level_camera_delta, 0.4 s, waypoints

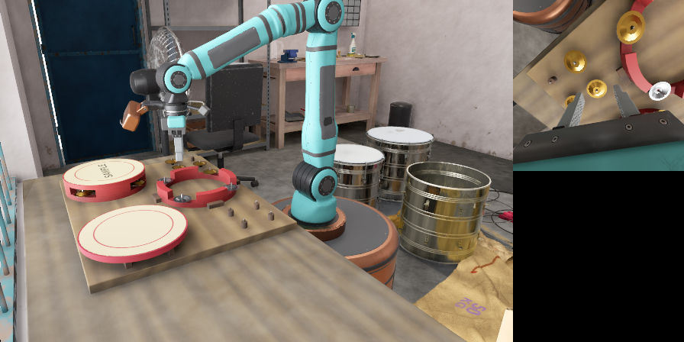R -233 350 1079, 0 100 0, 15 0 -99, 54. Camera 424, 0 35 94, 100 0 0

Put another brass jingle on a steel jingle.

R494540504500499500500
